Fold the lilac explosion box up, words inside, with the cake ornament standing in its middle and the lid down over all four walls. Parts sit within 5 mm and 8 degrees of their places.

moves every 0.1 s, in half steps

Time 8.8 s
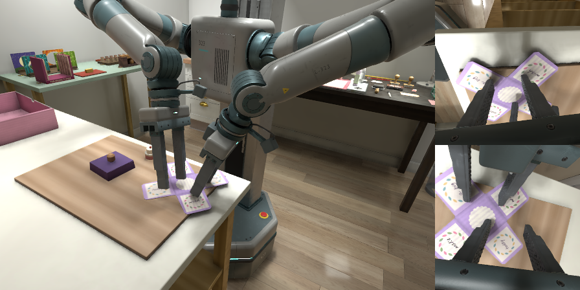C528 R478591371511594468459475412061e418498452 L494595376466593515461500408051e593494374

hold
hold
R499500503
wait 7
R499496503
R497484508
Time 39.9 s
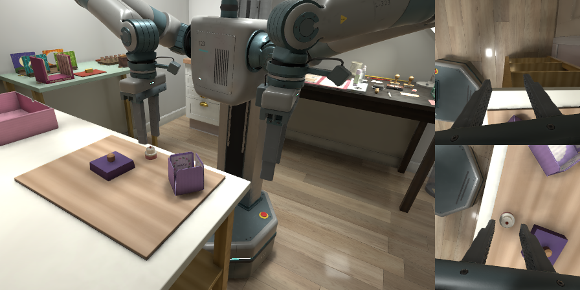C528 R456582411500600500461500408046e400485469 L531570361500600500461500408060e610486387

L500498504
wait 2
R499512503e505506492
R500526504e505510490
R500540504
R501542504
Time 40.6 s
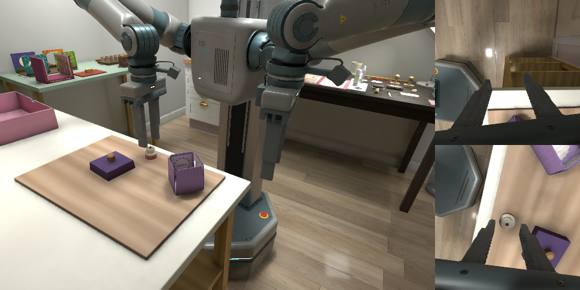C528 R455586411500600500461500408046e400486468 L531571361500600500461500408060e610486387

R501538504
R501532504
R499520503
hold
hold
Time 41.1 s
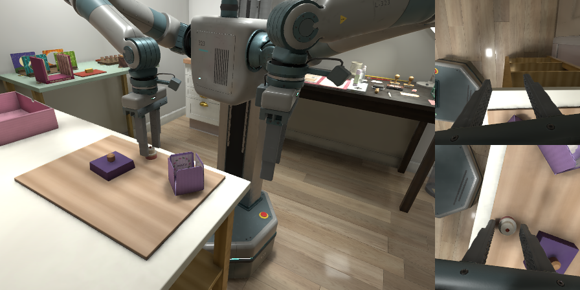C528 R455592411500600500461500408046e400489466 L531571361500600500461500408060e610486387

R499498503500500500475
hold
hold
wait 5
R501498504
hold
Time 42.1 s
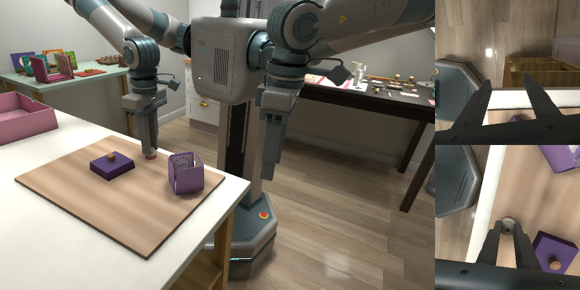C528 R455592412500600500461500408023e400489466 L531571361500600500461500408060e610486387

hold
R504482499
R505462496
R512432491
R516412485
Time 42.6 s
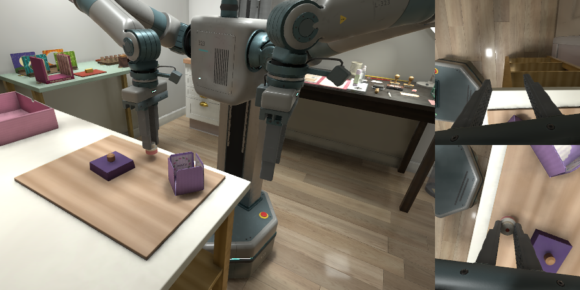C528 R457585410500600500461500408023e401487467 L531571361500600500461500408060e610486387

R530402471500500500497
R543406455
R560432438e573482461
R573460424
R581484417
